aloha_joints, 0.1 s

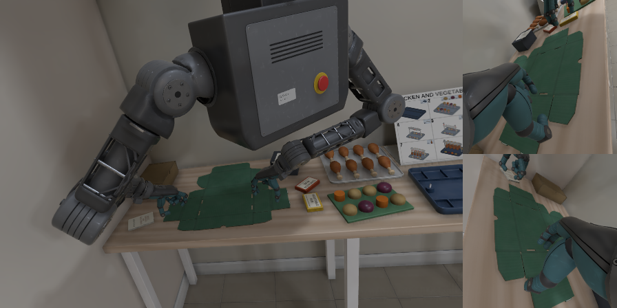R joints -14 43 -72 130 -42 -66 70, 180 -56 87, 11 3 -99, 94 31 12, 72, tips 15 3 124, 23 91 125, 6 89 125, -10 40 66. L joints 8 49 -34 95 92 -62 -83, 385 226 70, 0 -12 -99, 4 99 -12, 27, tips 16 -18 106, 16 -76 108, 6 -44 74, -10 -40 66. Torso joints 627. Base. Camera -523 441 680, 79 -44 -42, -55 -82 -18
[0.136, 0.861, -0.602, 1.658, 1.599, -1.087, -1.448, 0.28, 0.016, -0.018, 0.106, 0.016, -0.076, 0.108, 0.006, -0.044, 0.074, -0.010, -0.040, 0.066, -0.246, 0.750, -1.254, 2.268, -0.737, -1.143, 1.218, 0.75, 0.015, 0.003, 0.124, 0.023, 0.091, 0.125, 0.006, 0.089, 0.125, -0.010, 0.040, 0.066, 0.627, 0.000, 0.000, 0.000]

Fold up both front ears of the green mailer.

[0.136, 0.861, -0.602, 1.658, 1.599, -1.088, -1.448, 0.28, 0.016, -0.018, 0.106, 0.016, -0.076, 0.107, 0.006, -0.044, 0.074, -0.010, -0.040, 0.067, -0.246, 0.751, -1.254, 2.268, -0.736, -1.143, 1.218, 0.71, 0.015, -0.008, 0.123, 0.017, 0.103, 0.124, 0.005, 0.047, 0.094, -0.010, 0.040, 0.066, 0.627, 0.000, 0.000, 0.000]
